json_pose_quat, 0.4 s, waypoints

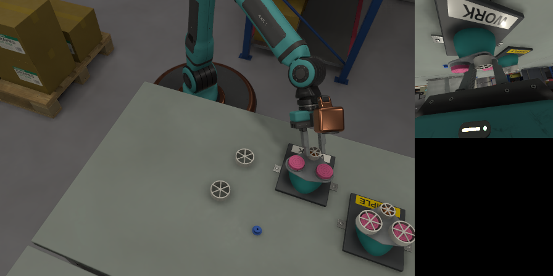R 670 415 90, 69 22 -69, -30 96 0, 36. Camera 1244 164 884, -59 -6 -80, -11 99 0
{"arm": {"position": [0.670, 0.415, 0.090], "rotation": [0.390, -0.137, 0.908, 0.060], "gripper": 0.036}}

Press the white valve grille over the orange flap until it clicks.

{"arm": {"position": [0.671, 0.416, 0.082], "rotation": [0.388, -0.140, 0.909, 0.059], "gripper": 0.026}}
